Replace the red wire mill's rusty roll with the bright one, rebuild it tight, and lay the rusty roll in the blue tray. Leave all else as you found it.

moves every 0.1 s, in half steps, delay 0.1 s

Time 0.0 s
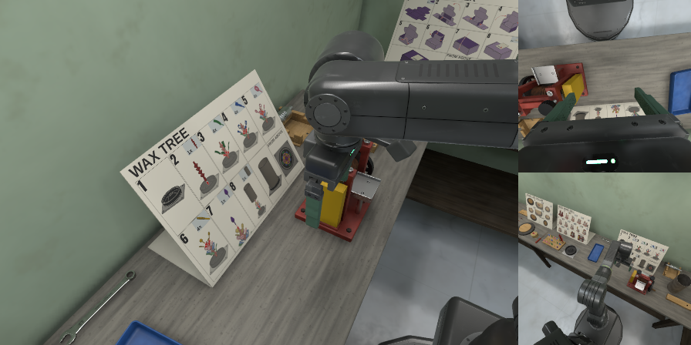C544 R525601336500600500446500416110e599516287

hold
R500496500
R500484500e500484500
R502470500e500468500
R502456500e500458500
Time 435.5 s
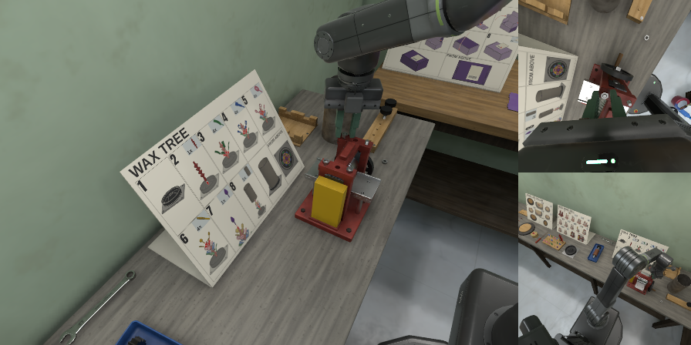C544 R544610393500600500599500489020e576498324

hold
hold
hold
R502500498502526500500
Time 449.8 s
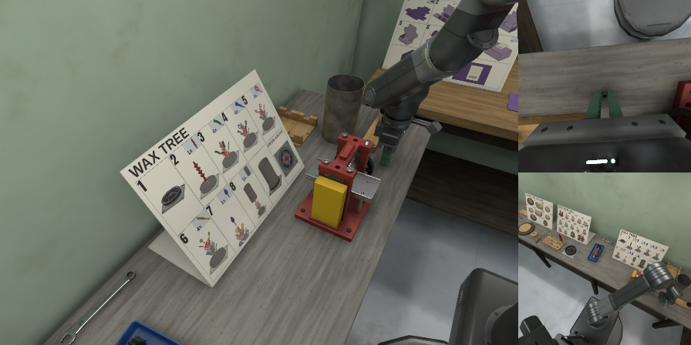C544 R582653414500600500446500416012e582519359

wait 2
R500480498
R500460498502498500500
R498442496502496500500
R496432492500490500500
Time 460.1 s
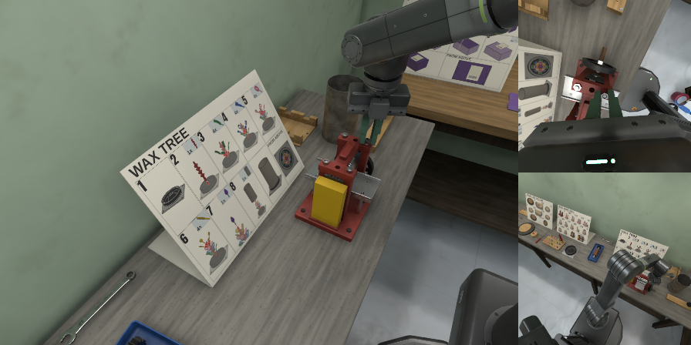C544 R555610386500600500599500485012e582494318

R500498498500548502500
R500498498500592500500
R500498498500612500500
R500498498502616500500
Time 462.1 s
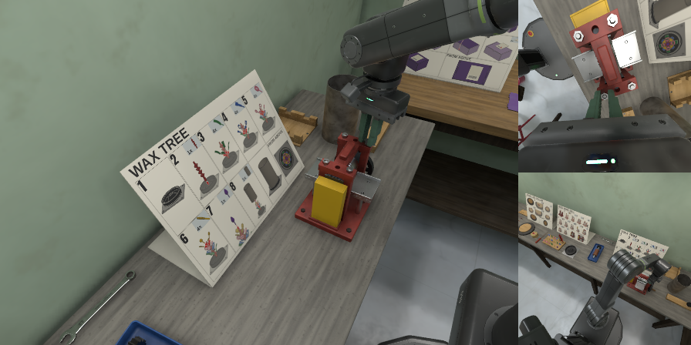C544 R555610386500600499452501588012e582494319

R502498500500618500500
R502498500500616500500
R502498500502616500500
R502498498502610500500
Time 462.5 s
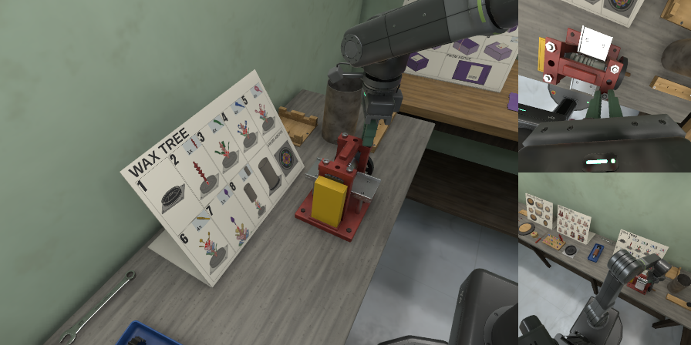C544 R555610386499600499536501593012e582494319

R502498498500570500500
R502498498500526500500
hold
hold
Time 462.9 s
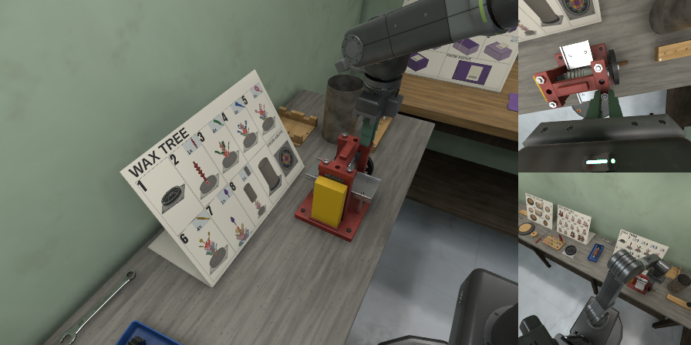C544 R555610386499600500563501578012e582494319

R502498498500500500510
R502498498500500500508
hold
hold
R500498498500492500500
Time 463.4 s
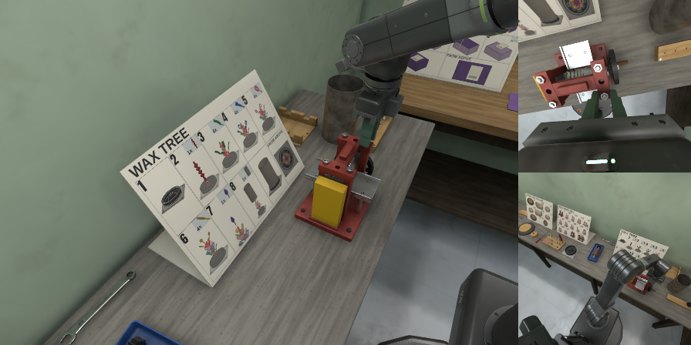C544 R555610386499600500563501578020e582494319

R500500498500450500500
R500500498500408500500
R500498498502386500500
R500498498502382500500
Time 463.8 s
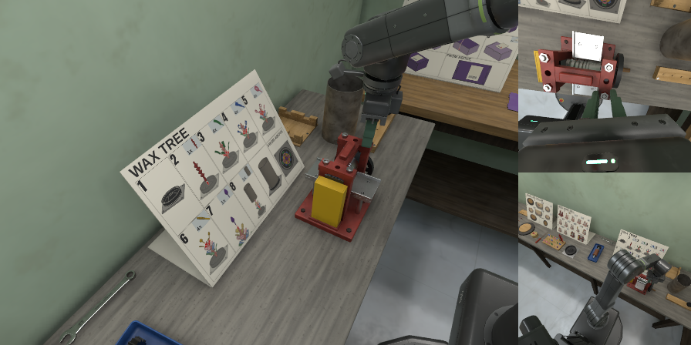C544 R555610386500600500511500599020e582494319

R502498498500382500500
R502500498500382500500
R500500498500384500500
R500498498500384500500
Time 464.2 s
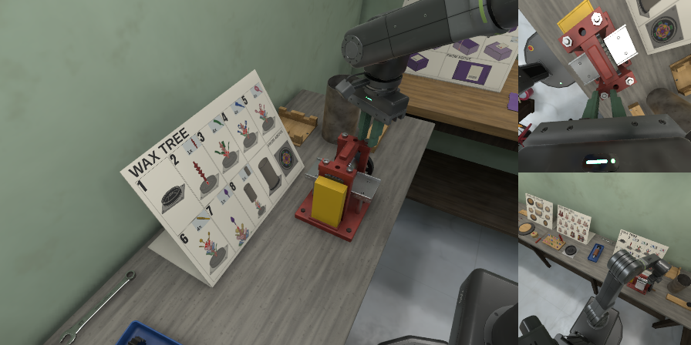C544 R555610386500600500439500579020e582494319

R500498498500382500500
R502498498500382500500
R502500498500382500500
R500500498500382500500
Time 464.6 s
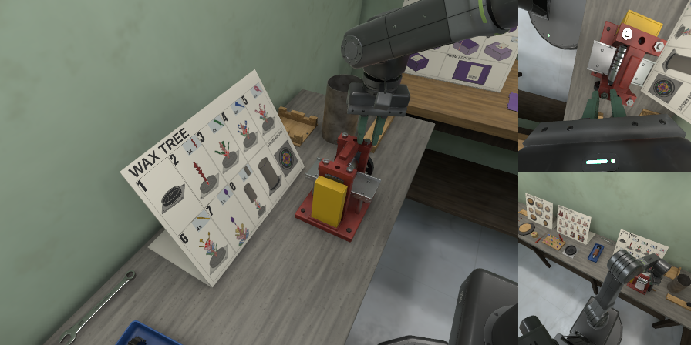C544 R555610386500600500400500505020e582494318

R500498498500382500500
R500498498500382500500
R502498498500384500500
R502500498500384500500
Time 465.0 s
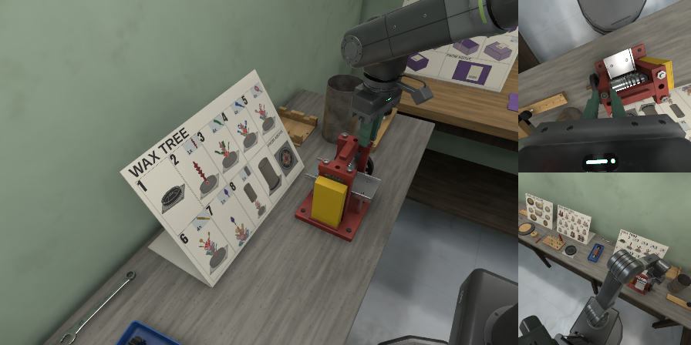C544 R555610386500600500440500420020e582494319

R500498498502382500500
R500498498502382500500
R500498498500382500500
R500500500500382500500
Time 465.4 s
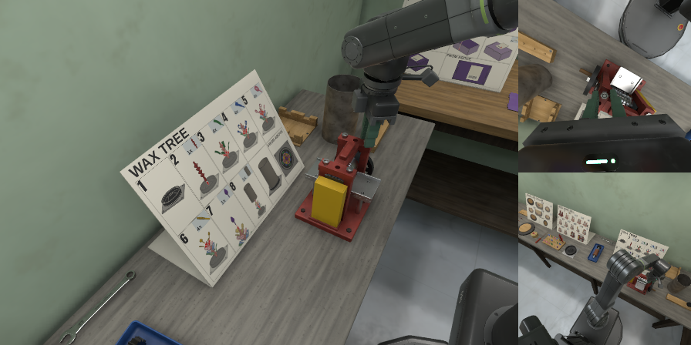C544 R555610386500600500523500403020e582494318

R500500500500382500500
R502498498500382500500
R502498498500382500500
R500498498500390500500
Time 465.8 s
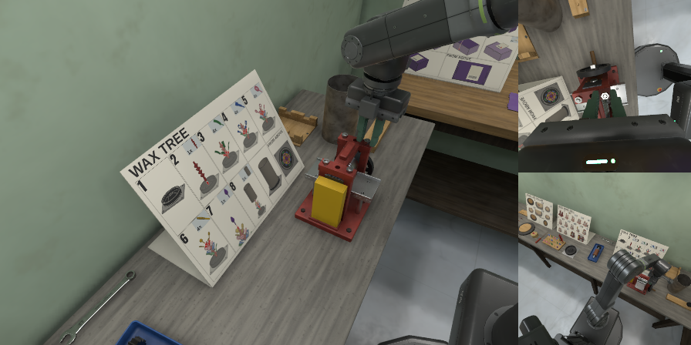C544 R555610386500600500590500456020e582494319

R500498498500432500500
R500498498500476500500
hold
hold
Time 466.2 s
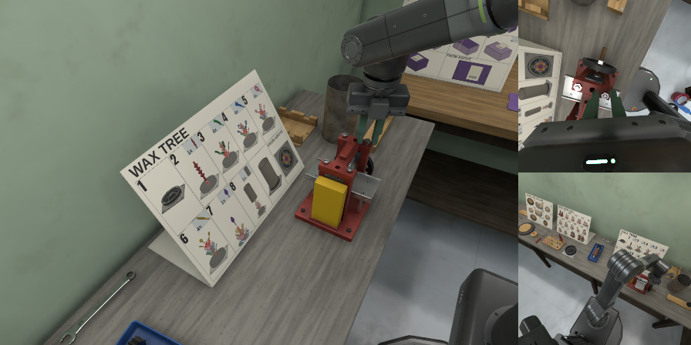C544 R555610386500600500599500485020e582494319

R502500498500500500486
hold
hold
hold
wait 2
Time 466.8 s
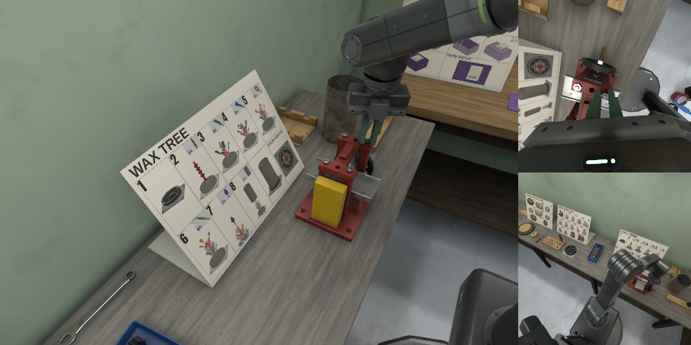C544 R555610386500600500599500485012e582494319

R500498498502508500500
R500498498502548500500
R500498498500592502500
R500498498500614502500
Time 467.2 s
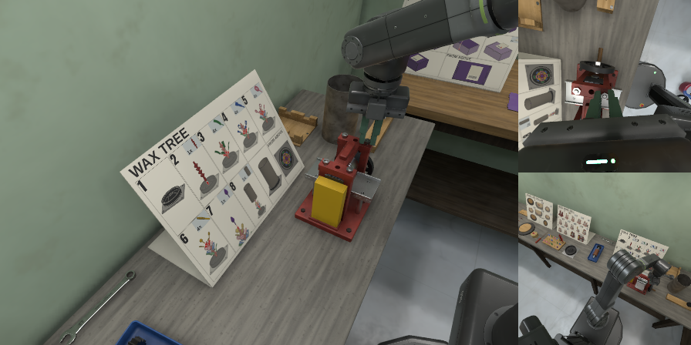C544 R555610386500600500588500452012e582494318

R500498498500618500500
R500498498500618500500
R498498498500616500500
R498498498500616500500
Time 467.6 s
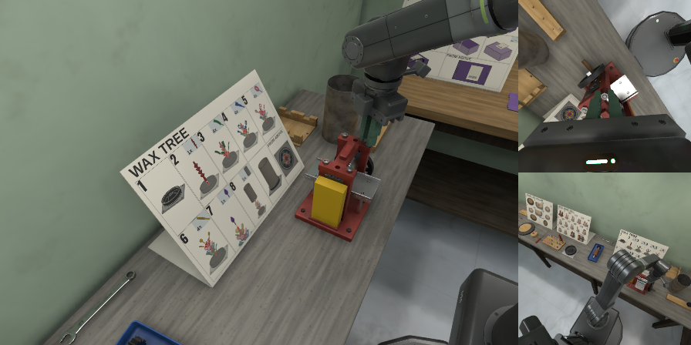C544 R556610386500600500520500402012e582494318

R498498498500618500500
R498498500500618500500
R498498500500618500500
R498498500500618500500
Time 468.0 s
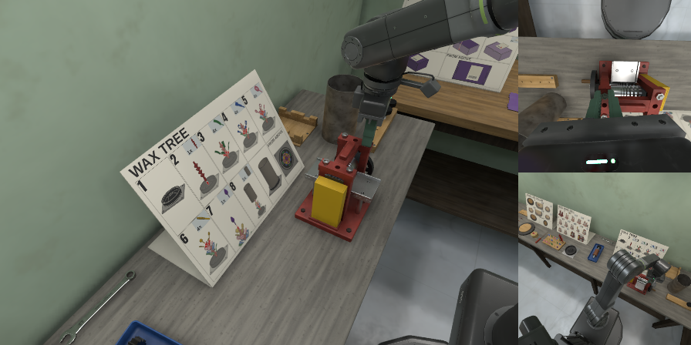C544 R555611386501600500438500422012e582494319

R498498500502618500500
R500498500502618500500
R500498500500616500500
R500498500500616500500
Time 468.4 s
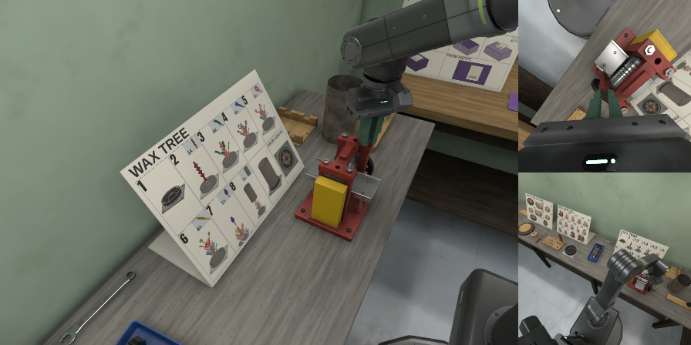C544 R555611386501600500401501487012e582494319

R500498500502618500500
R500498500502618500500
R500498500502618500500
R500498500502618500500
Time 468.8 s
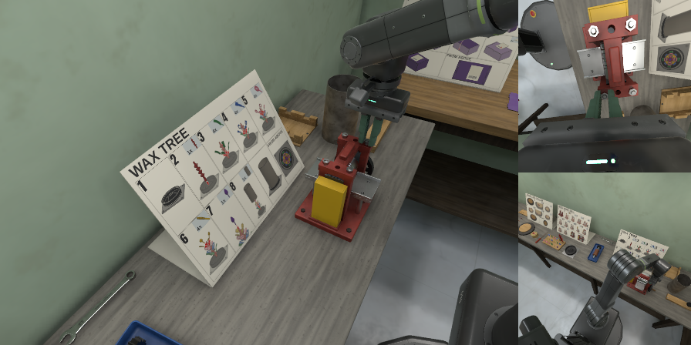C544 R555611386501600499434501575012e581494319

R500498500502618500500
R502498500502618500500
R502498500502618500500
R502498500502618500500
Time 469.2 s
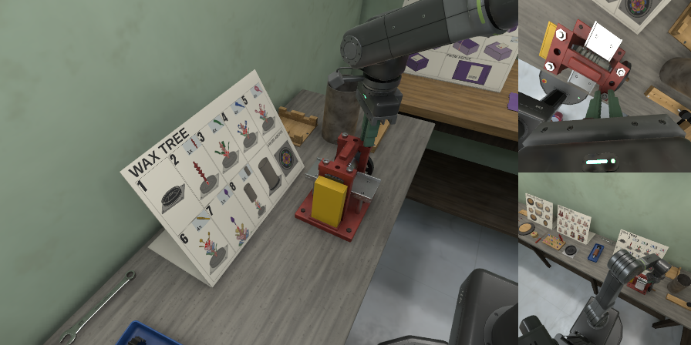C544 R555611386500600499504501600012e581494319

R502498498500610500500
R502498498500568500500
R502498498500524500500
hold
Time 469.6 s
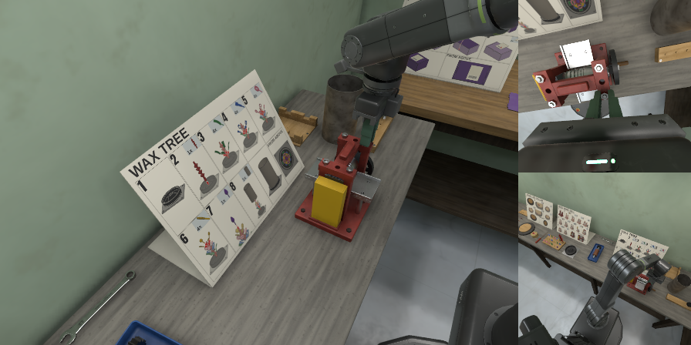C544 R555611386500600499562501578012e582494319

hold
R502498498500500500510
R502498498500500500508
hold
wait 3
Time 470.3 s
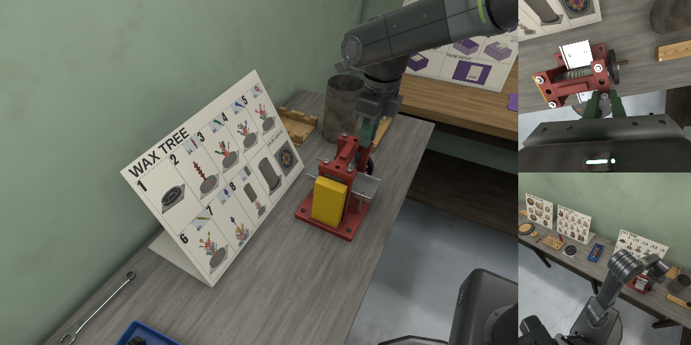C544 R555611386500600499563501578020e582494319

R500500498502474500500
R500500498502428500500
R500498498500396500500
R500498498500384500500
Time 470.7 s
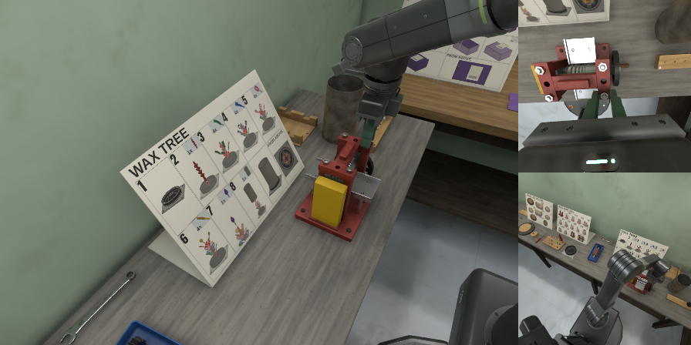C544 R555611386500600500532500595020e582494319

R500498498500382500500
R500498498500382500500
R500498498500382500500
R502500498500382500500
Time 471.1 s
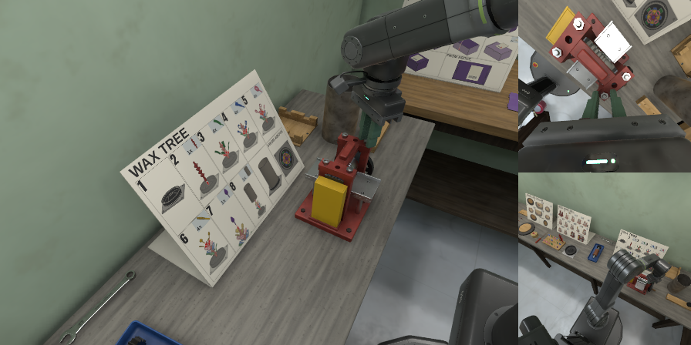C544 R555611386500600500448500586020e582494319

R502500498500382500500
R502498498500382500500
R500498498500382500500
R500498498500384500500
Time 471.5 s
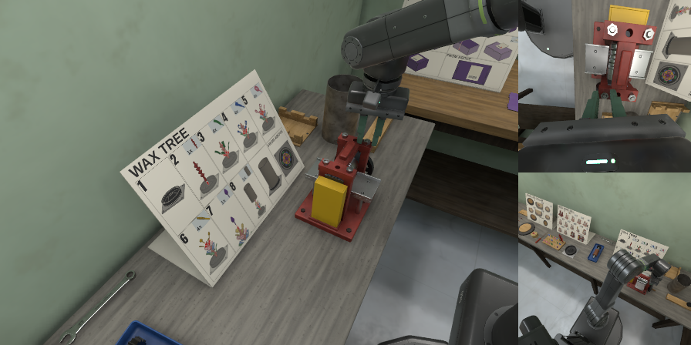C544 R555611386500600500401500515020e582494318

R500500500500384500500
R500500500500382500500
R500498498500382500500
R502498498500382500500
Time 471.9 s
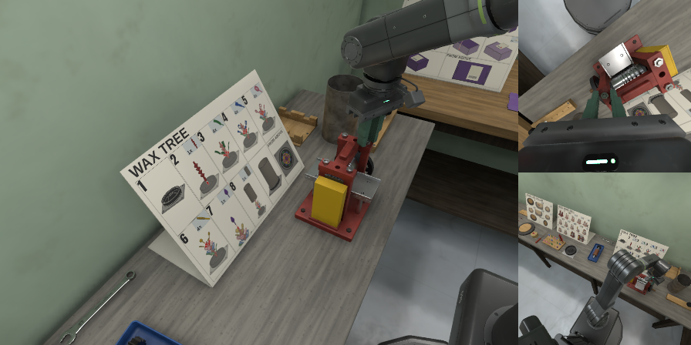C544 R555611386500600500425500434020e582494319

R502498498500382500500
R500500498500382500500
R500500498502382500500
R500498498502384500500
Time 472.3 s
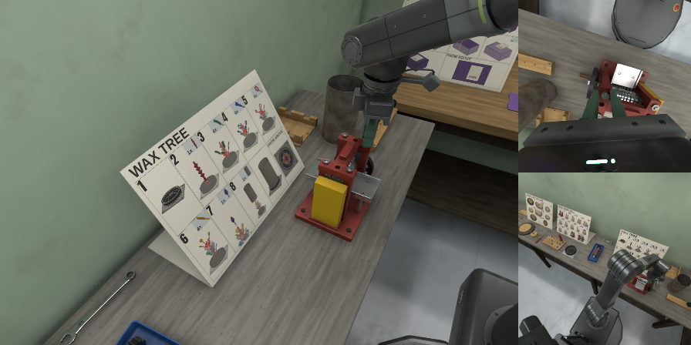C544 R555611386500600500491500400020e582494319

R502498498500384500500
R500498498500382500500
R500500498500382500500
R500498498500382500500
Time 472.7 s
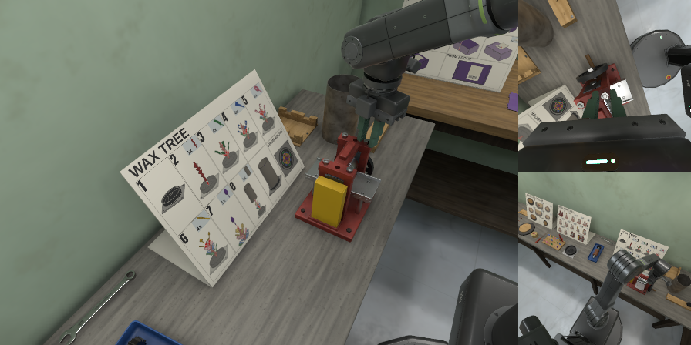C544 R555611386500600500578500437020e582494319

R502498498500408500500
R502498498500454500500
hold
hold
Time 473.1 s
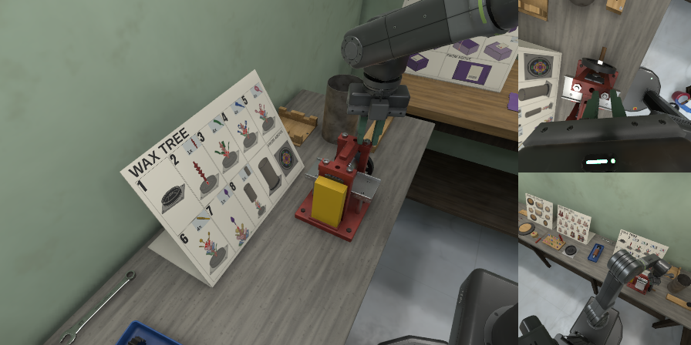C544 R555611386500600500599500485020e582494319

R500500498500502500486
hold
hold
hold
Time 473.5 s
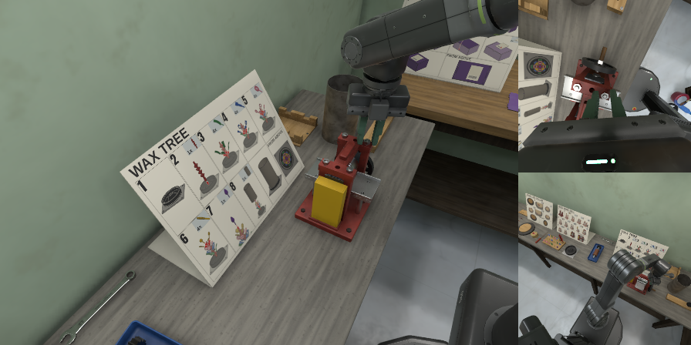C544 R555611386500600500599500485020e582494319

hold
hold
R500498498502508502500
R500498498502548502500
R500498498500592500500
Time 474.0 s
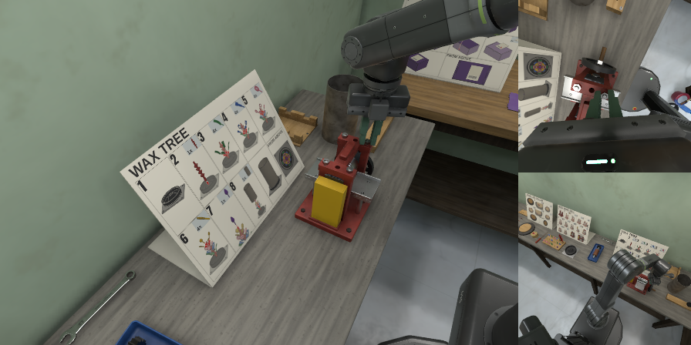C544 R555611386500600500598500483012e582494319

R500498498500612500500
R500498498500616500500
R500498498500618500500
R500498498500618500500
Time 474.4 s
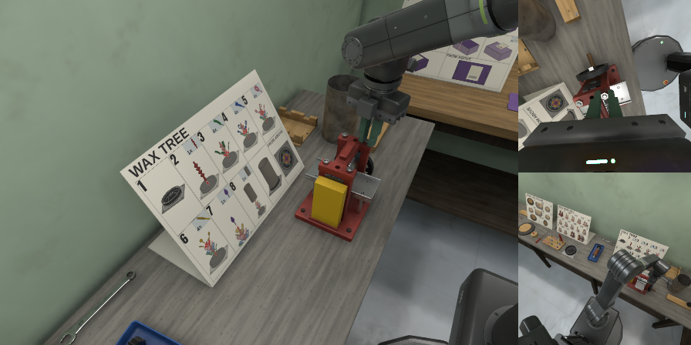C544 R555611386500600500551500414012e582494318

R500498500500618500500
R500498500500618500500
R500498500500618500500
R500498500500618500500
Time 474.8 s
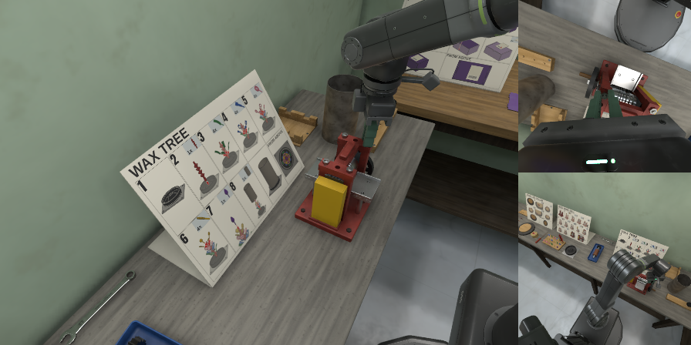C544 R555611386500600500466500406012e582494319

R500498500502618500500
R500498500502616500500
R500498500502616500500
R500498500500618500500
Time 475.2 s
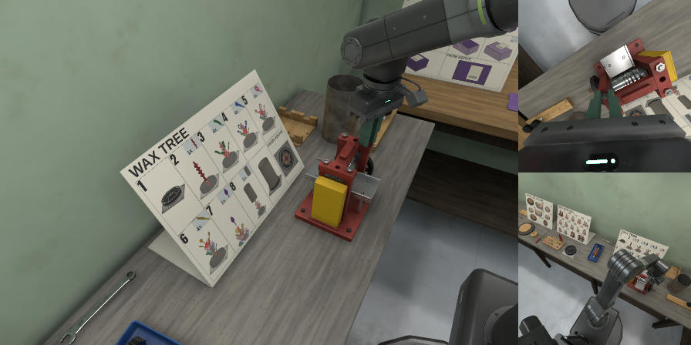C544 R555611386501600500406501465012e581494319

R500498500500618500500
R500498500502618500500
R500498500502618500500
R500498500502618500500
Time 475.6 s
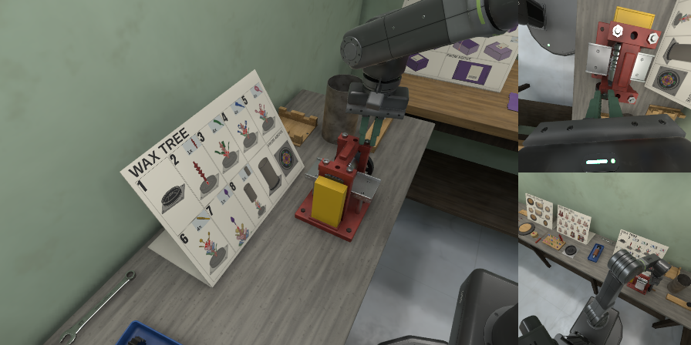C544 R555611386501600499413501550012e581494319

R500498500500618500500
R500498500500618500500
R500498500502618500500
R500498500502618500500
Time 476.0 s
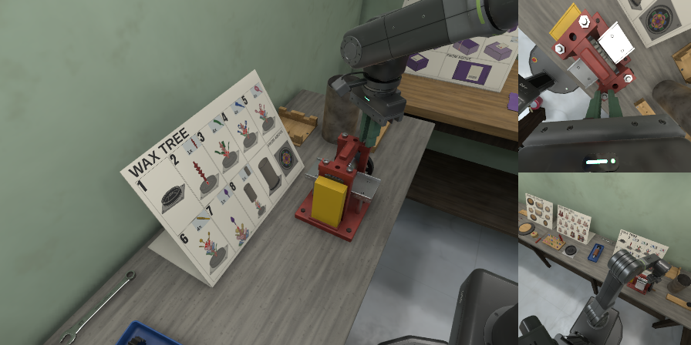C544 R555611386500600499483501598012e581494319

R500498500502616500500
R500498498500608500500
R500498498500570500500
hold
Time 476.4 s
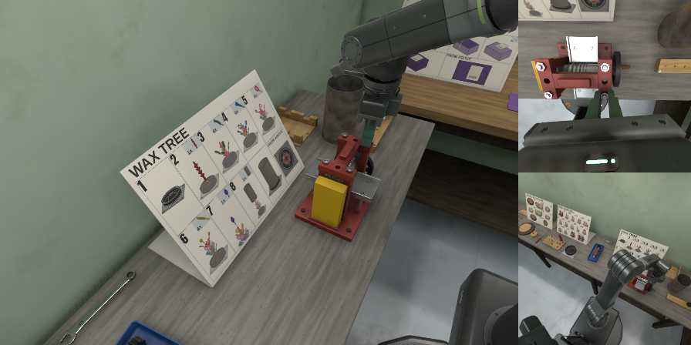C544 R555611386500600499553501585012e582494319

hold
hold
R500498498500500500510
R500498498500500500508
hold
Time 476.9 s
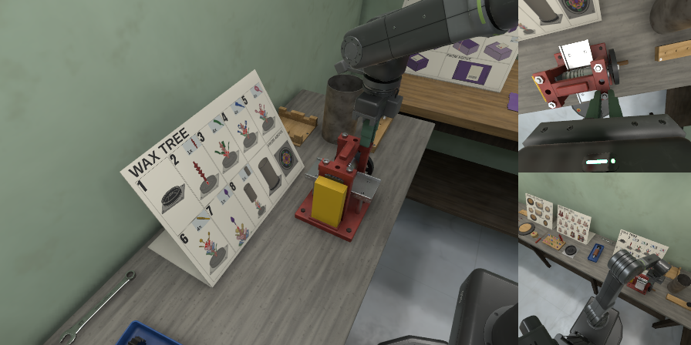C544 R555611386500600499563501578012e582494319

hold
hold
hold
R502500498502474500500
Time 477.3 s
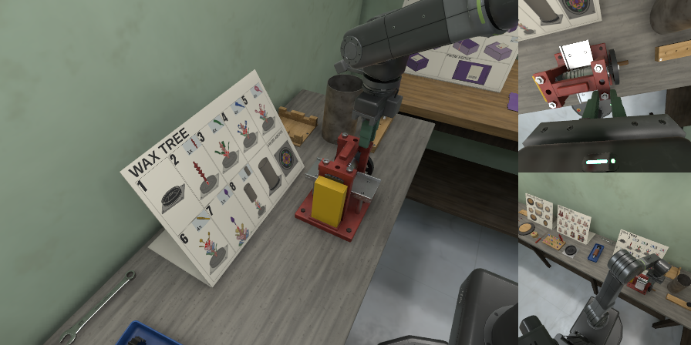C544 R555611386500600499563501578020e581494319

R502500498502428500500
R500498498500396500500
R500498500500384500500
R500498498500382500500
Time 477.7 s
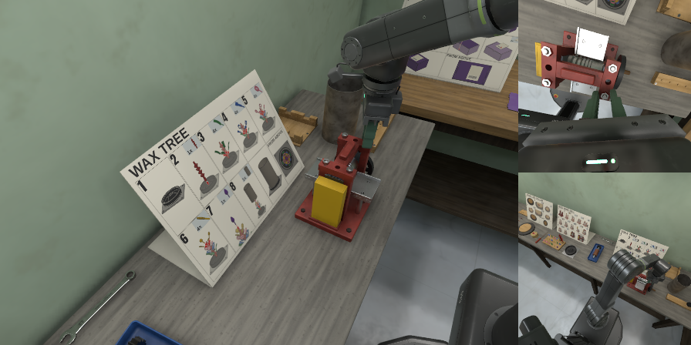C544 R555611386500600500512500599020e582494319

R502498498500382500500
R502498498500382500500
R502500498500382500500
R500500498500382500500
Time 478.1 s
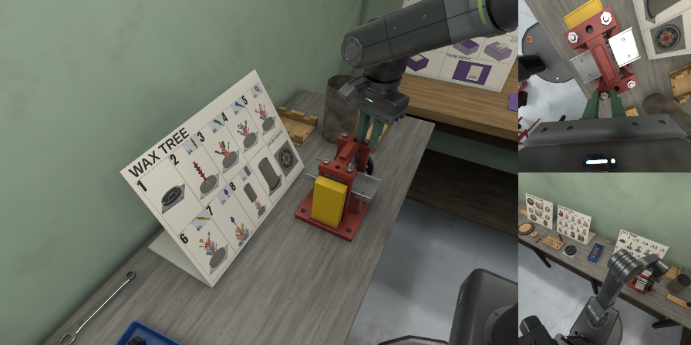C544 R555611386500600500424500565020e582494319

R500498498500382500500
R500498498500384500500
R500498498500384500500
R500498500500382500500
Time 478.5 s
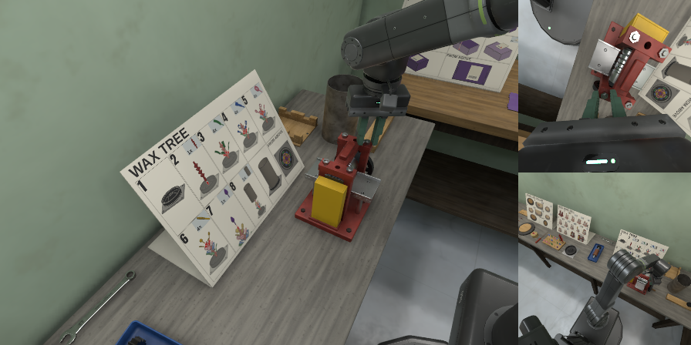C544 R555611386500600500401500483020e582494319

R502498500500382500500
R502500498500382500500
R500500498500382500500
R500498498500382500500
